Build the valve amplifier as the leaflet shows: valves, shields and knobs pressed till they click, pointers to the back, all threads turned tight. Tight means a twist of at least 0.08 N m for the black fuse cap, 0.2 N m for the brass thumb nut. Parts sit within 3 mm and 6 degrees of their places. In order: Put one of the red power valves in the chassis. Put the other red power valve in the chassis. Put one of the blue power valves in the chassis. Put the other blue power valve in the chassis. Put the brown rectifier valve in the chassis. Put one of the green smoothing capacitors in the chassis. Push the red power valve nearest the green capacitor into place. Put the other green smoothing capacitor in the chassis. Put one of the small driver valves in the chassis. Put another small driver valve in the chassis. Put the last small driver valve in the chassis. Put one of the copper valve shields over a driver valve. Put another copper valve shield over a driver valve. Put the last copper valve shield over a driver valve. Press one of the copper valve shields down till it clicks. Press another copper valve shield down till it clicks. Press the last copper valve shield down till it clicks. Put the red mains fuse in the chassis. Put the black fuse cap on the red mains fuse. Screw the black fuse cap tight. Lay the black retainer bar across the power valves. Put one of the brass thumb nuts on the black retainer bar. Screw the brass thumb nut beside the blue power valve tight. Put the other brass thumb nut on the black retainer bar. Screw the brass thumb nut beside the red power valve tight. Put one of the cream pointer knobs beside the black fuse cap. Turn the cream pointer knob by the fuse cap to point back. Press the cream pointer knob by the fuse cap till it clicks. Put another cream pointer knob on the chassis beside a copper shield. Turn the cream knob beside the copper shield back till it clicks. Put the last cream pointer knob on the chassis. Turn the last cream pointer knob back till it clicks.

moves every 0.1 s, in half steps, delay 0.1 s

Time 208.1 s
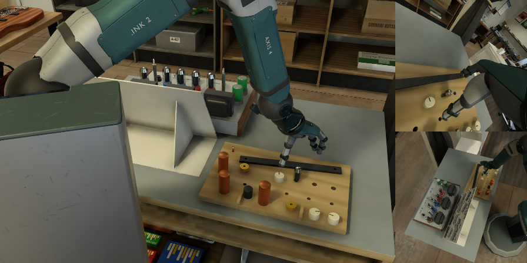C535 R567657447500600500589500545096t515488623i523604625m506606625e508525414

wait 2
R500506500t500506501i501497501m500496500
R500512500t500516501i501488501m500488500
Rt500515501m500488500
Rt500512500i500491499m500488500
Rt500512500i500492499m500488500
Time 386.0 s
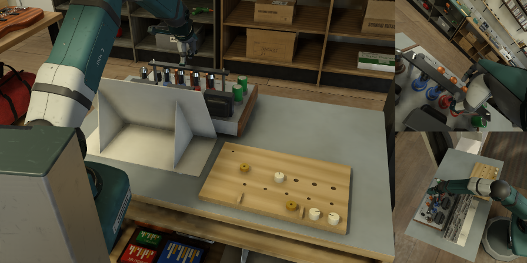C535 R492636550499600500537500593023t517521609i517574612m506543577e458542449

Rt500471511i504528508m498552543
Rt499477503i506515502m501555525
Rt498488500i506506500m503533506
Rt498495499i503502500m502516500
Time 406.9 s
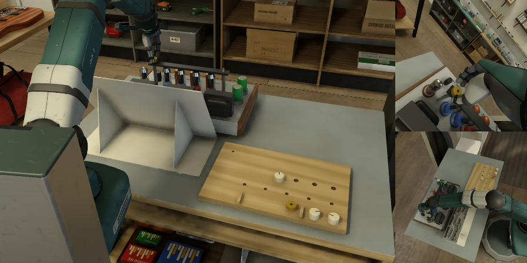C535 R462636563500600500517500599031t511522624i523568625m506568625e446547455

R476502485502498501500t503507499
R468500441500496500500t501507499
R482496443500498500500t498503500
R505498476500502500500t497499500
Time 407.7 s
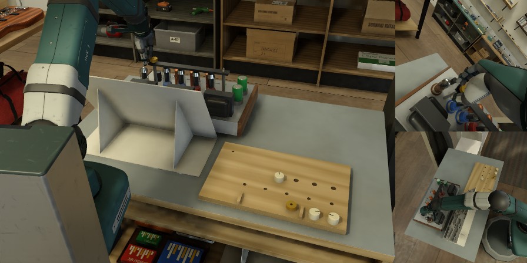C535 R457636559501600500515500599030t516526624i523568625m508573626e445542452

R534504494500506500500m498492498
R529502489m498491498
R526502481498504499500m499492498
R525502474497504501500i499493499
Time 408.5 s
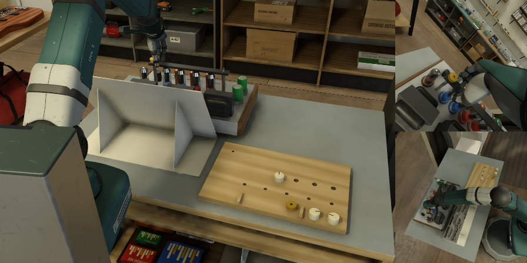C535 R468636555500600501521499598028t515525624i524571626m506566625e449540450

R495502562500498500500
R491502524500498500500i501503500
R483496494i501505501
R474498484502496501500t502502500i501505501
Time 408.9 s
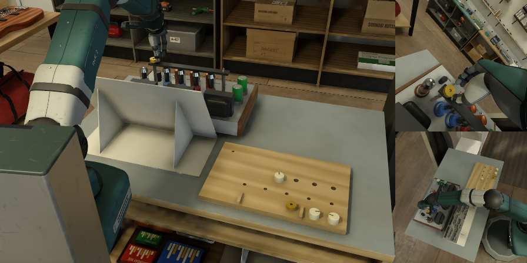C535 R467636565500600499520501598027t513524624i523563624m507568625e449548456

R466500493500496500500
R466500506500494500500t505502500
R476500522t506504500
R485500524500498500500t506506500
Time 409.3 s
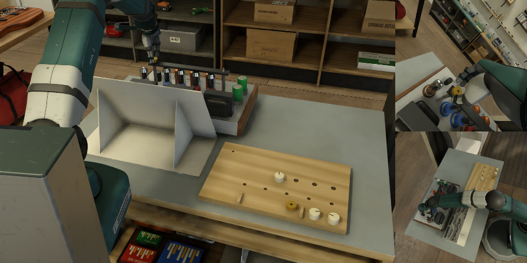C535 R461636563500600500516500599032t512522625i524568625m507568625e446547455

R476500485500496500500
R469500444t501508499
R481498445t498502500
R505500476500502500500t497499500
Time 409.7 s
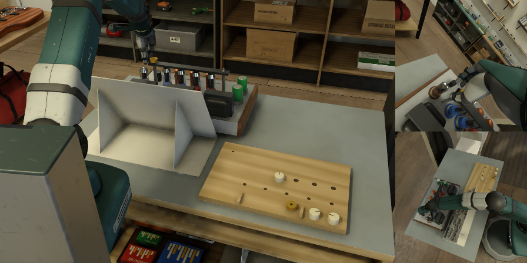C535 R456636560500600500514500599026t518527625i524568625m507568625e444543453

R522504501t497498500
R531502510500504500500
R535502505500506500500m498497499
R536502499499506502500
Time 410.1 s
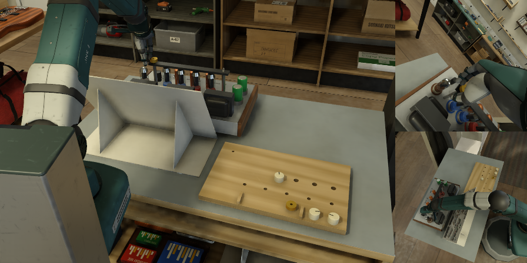C535 R457636559501600500515499599029t515526625i524568625m508573626e445542452

R532502493497506501500m498492498
R526500492i499500500m499491498
R519502493500502500500
R510502493500502500500i498494499m499495499
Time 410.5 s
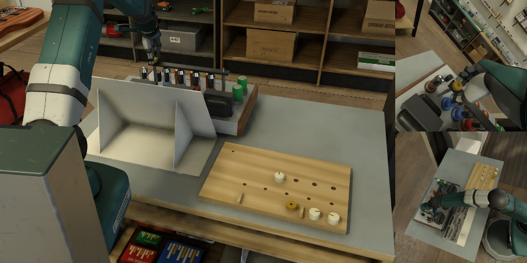C535 R463636559500600500518500598030t515526624i525573626m506569625e447543452

Ri498492499m500499500
R502502496i498491498m501502500
Ri498490498m501503501
R509502486i499489498
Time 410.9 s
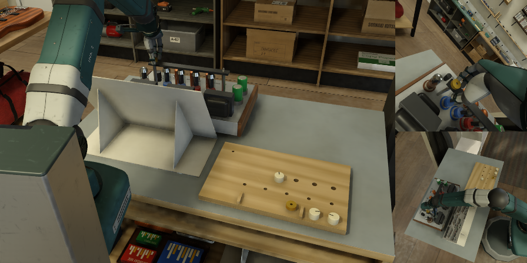C535 R464636558500600500519500598029t515526624i524574626m506565625e447543452

R515500476500504500500i499488498
R519500474i499486497m500501500
R517502483i498483497
R507502528i499485497
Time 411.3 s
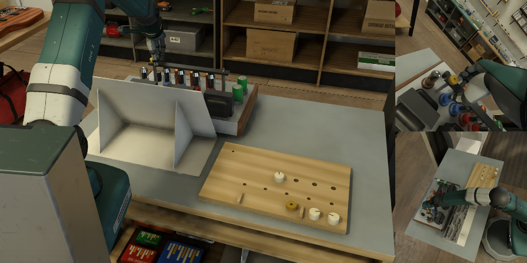C535 R467636555500600501521499598030t515526624i524573626m506568625e448541450

R499502568
R494502561498498499500i501502500
R491500524500498500500i501506501
R483496494503498499500t501500500i501508502
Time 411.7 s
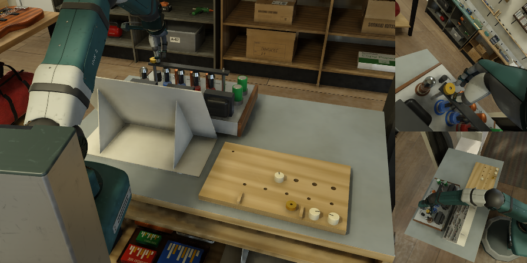C535 R467637564500600499520501598024t514525625i523559623m506568625e449548456

R474498486500496500500i501507502
R468500494500494500500t504501500
R466500506
R475500521500496500500t507504500
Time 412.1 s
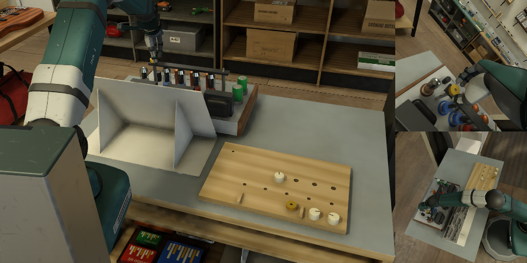C535 R463636563500600500517500599031t510523624i524568625m506568625e447546455

R483500523t506506499
R475500486500496500500t504509499
R470500442t501507499
R482498443t498502500
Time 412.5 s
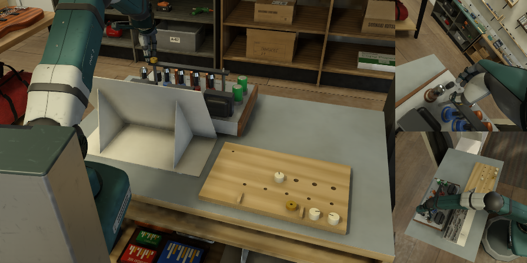C535 R458636564500600499514501599028t518525624i524568625m506568625e445547456

R505500476500502500500t497499500
R521504503t497498500
R531502510499504502500t498498500
R537500506500506500500m499499500
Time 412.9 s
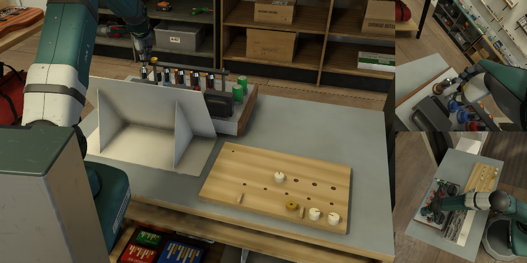C535 R456636558501600500514500599027t516527624i524568625m508569625e444542452

R542502500500506500500
R543502493499506502500
R538502489499506502500m497492498
R530500483500506500500m498492497
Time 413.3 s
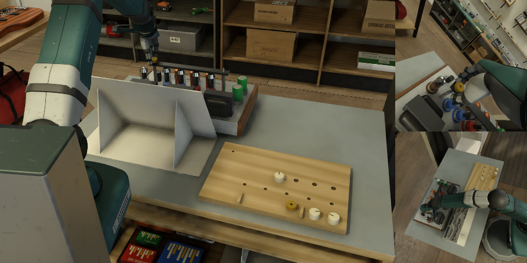C535 R462636559500600500517500599031t515526624i525570626m507573627e446543452

R527500475i498494499m499495498
R521500474498504499500i497490498m501500500
R518502484497504501500i497485498m501502501
R509502528i498484497
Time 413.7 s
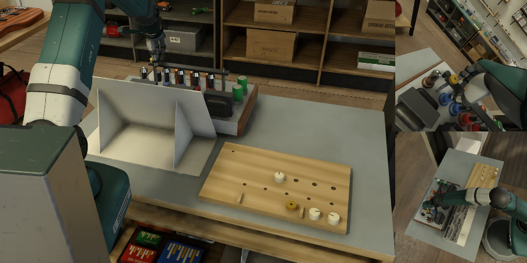C535 R467636555500600500520499598031t515526624i525578626m506566624e448541450

R501500569500498500500i499490498m500502501
R496502560i500498499
R492502523500498500500i501504501
R483496494503496499500t501501500i501506502
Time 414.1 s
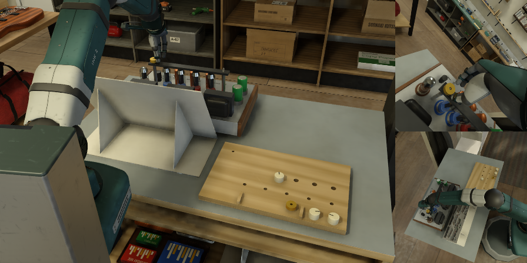C535 R467637564500600499520501598026t514524624i523562624m506568625e449548456

R474498486
R468500494500496500500t504502500
R466500506500494500500i500501500
R475500521t506504500
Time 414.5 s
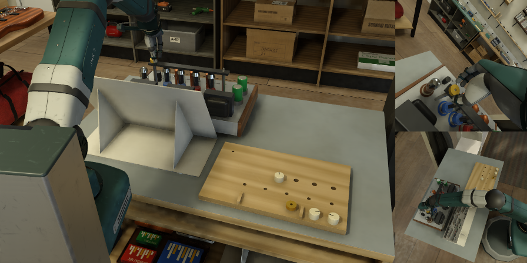C535 R463636563500600500517500598031t511522625i524568626m506568625e447546455

R485500524500498500500t506507499
R476500485500498500500t503508499
R469500444500496500500
R481498445t498502500
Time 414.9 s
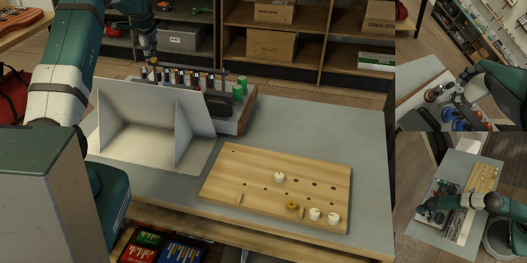C535 R459636566500600500515500599030t518524625i524568625m506568625e445547456

R506500474500502500500t497498500
R522504501
R529502509497504501500m499495499
R533500504499506502500t499499500m499495499
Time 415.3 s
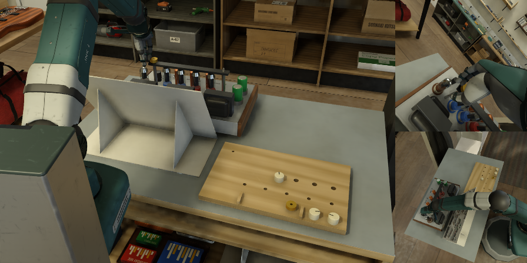C535 R456636558501600500514499599029t516526624i524568625m507572626e444542452

R538500498500506500500m498494498
R541500493500506500500m498492497
R534502489500506500500m498490497
R528502482500506500500m499491497
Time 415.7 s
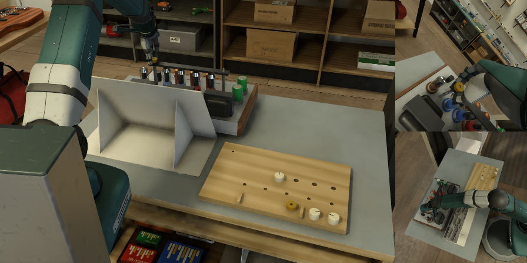C535 R461636559501600500517500599031t515526624i524569626m507574627e446543452

R525500474i498494499m499494498
R523500473498504499500i498490498m500501500
R520502476497504501500i497485498m501504502
Ri498484497
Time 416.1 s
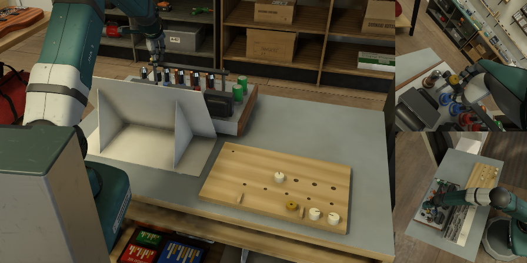C535 R467636555501600501520499598030t515525624i524578626m505564623e448541450

R502500496i499491498
Ri501501500m500501500
Ri501505501
hold
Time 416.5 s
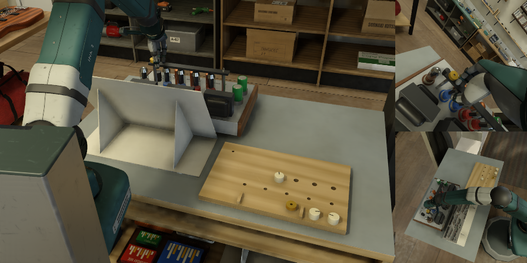C535 R468636554500600500521500598025t515525624i523563624m506568625e449540450

Ri501504501
R502500501
Ri501503501
hold
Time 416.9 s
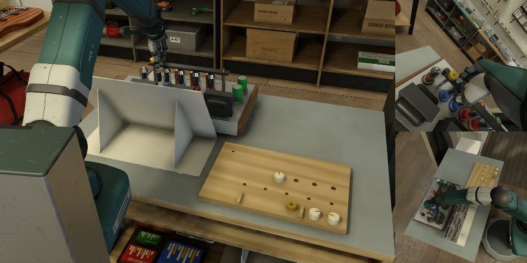C535 R468636554500600500521500598028t515525624i524568625m506568625e449540450

R502500501i499500500
Ri500499500
Ri500499500
R502500501
R507498503500502500500
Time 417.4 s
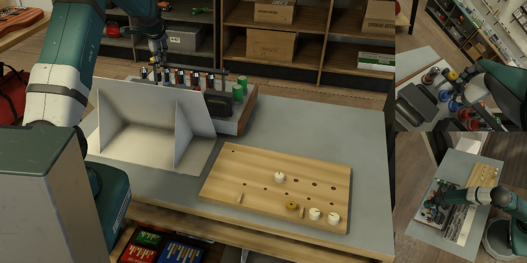C535 R468636554500600500521500598028t515525624i524568626m506568625e449540450

R499498506500500500500
R481500509500496500500
R468500507500494500500
R468500503
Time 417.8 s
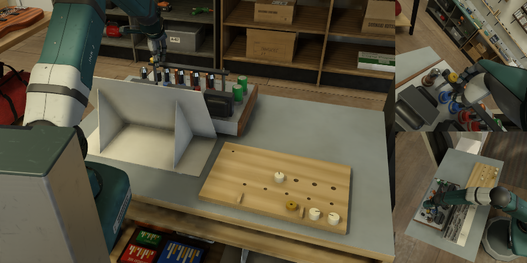C535 R467636555500600500520500598028t515525624i523568625m506568625e448541450

R466500502500496500500
R469500501
R470500499i504500500
R470500497
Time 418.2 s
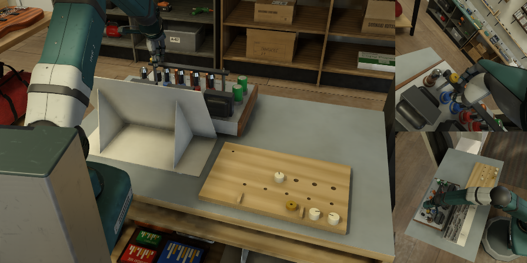C535 R466636555500600500520500598029t515525624i520570626m506568625e448541450

R469500496i505498499
R469500496i506496499
R469500496i506493499
Ri506491499
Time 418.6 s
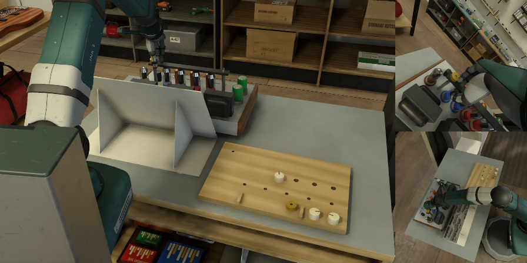C535 R466636553499600500521500598031t515525624i521574626m506568625e448540449

R469500501i506489498
Ri505488498
Ri505487498
R465500499i504486498
R465500495i504485497
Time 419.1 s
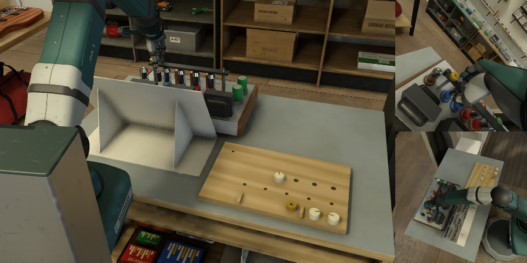C535 R467636553499600500521500598031t515525624i522574626m506568625e448539449

R462500491i503484497
R462500491
R460500490i503481496
R460502490i502480495
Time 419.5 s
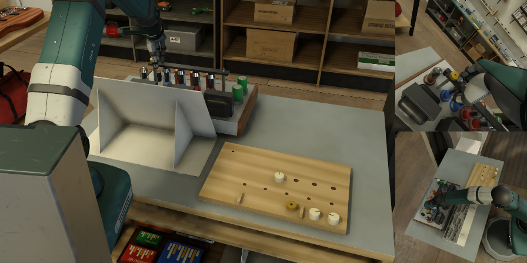C535 R467636553500600500521500598032t515525624i523575626m506568625e448539448

Ri502478495
Ri501477494
R468502494i501476494
R482502492498496499500i500475493
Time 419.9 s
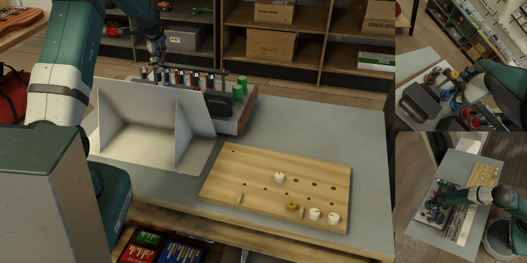C535 R467636552500600501521499598031t515525624i524575626m506568625e448538448

R495500496498500499500i499483495
R527498508500504500500i500509503
R533502515i501515505
R514500518i500513504
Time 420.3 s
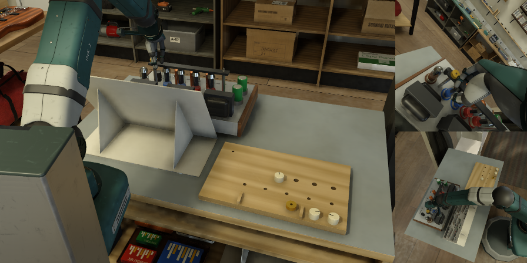C535 R468636552500600500522500598021t515525624i525554622m506568625e448539448

R489498515501498498500i498507501
R468500512500494500500
R458500509500492500500
R460500506500492500500
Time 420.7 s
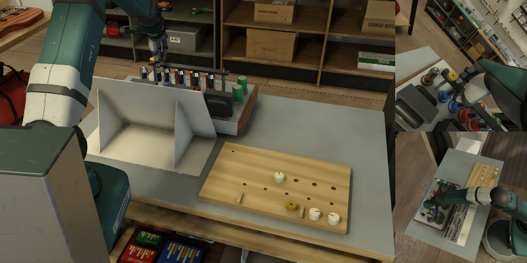C535 R467636555500600500521500598028t515525624i523567625m506568625e448541450

R459500503i502502501
R462500502
R462500502i505501501
R462502500
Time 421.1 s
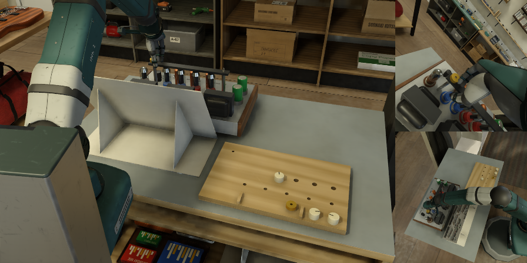C535 R466636554500600500520500598028t515525624i519569625m506568625e448540450

R461502497501494498500i506498500
R460502497i507497499
R460502497i507495499
R459502494i508493499
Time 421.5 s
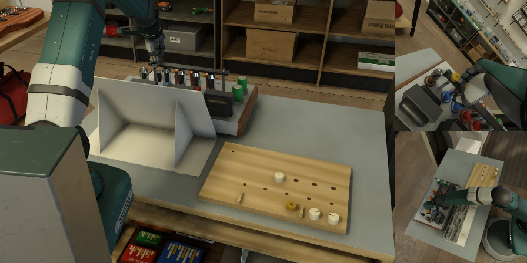C535 R466636553500600501520499598031t515525624i519574626m506569625e447539449

R459500494i508490499
R459502494i508488498
R457502493i507485498
R455502492i506483497
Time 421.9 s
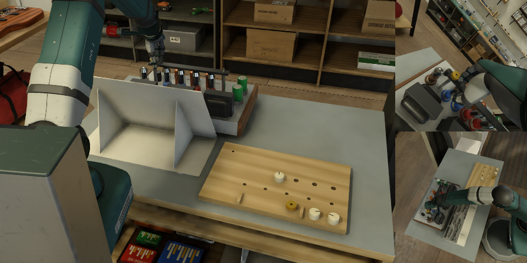C535 R466636552500600501520499598033t515525624i521578626m506569625e447538448

Ri506480496
R455502497i505477496
R455502497496492498500i504476495
Ri503474494
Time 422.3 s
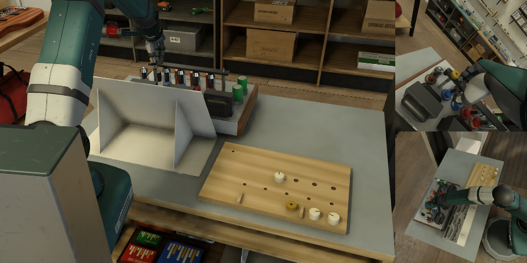C535 R466636551500600501521499598034t515525624i522579626m506568625e447538447

R453502496i503472494
R465502495498494499500i502471493
R481502493498496499500i501470492
R500498500499498497500i499486496
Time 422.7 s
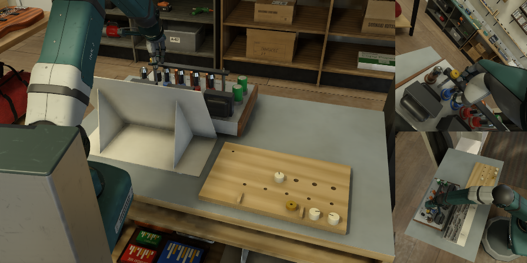C535 R466636551499600500521500598027t515525624i525565625m506568625e448538448

R533500511500502500500i501511504
R536502512500504500500i501517506
R515500505i500514504
Ri498507501
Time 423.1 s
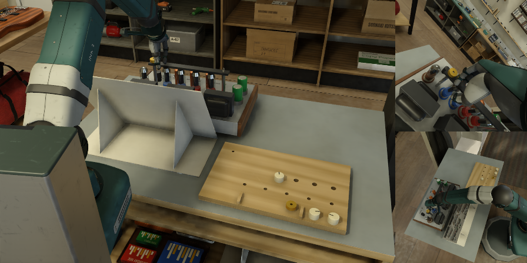C535 R469636552500600500522500598023t515525624i526557623m506568625e449539449

hold
R502502501
R497494501t500496500i500505500m500504500
R497480501
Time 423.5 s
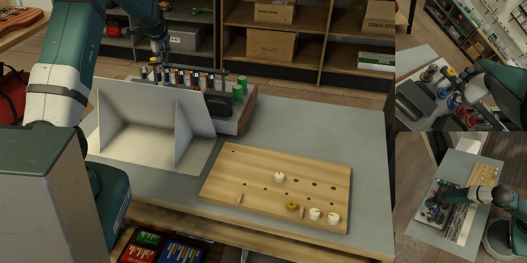C535 R470636552500600500523500597028t515525624i524568625m506568625e449539449

R509470486
R527470462499502497500
R546474440500504496500
R561480425501506494500
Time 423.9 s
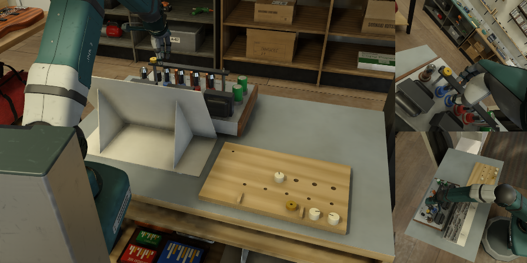C535 R472631549501600500523500597036t515522624i524572625m506572625e450536445

R574488417501508494500
R581492416499510493500
R584494420499510493500
R587494422499512493500
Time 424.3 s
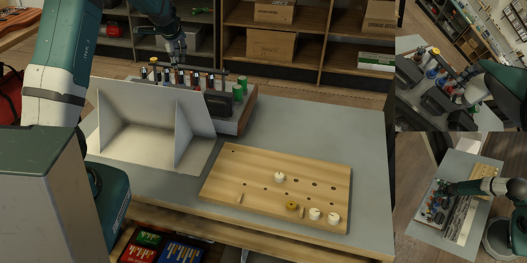C535 R487628532506600501529498596036t515522624i524572625m506572625e453528434

R589496422499512493500
R591498419499512493500
R587498417497514492500
R584498415497514492500
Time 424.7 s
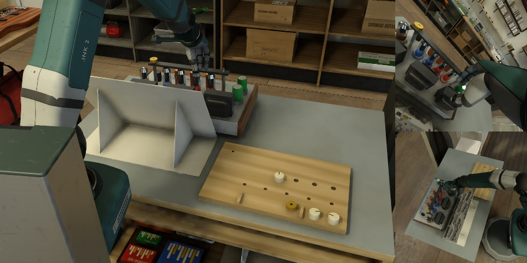C535 R505627515511599500537496593036t515522624i524572625m506572625e456524425

R581498412497514492500
R576500407497514492500
R570500402497514492500
R564502400497514492500
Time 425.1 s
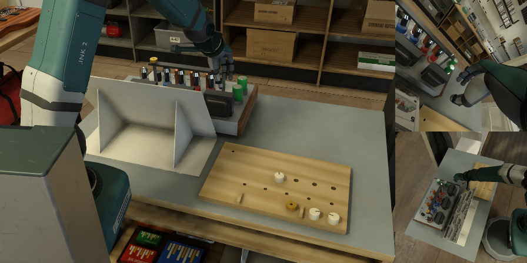C535 R521627497516599497546495589036t515522624i524572625m506572625e459521418

R560504395495514491500
R554506393495514491500
R549506390494514493500
R545510389494516493500
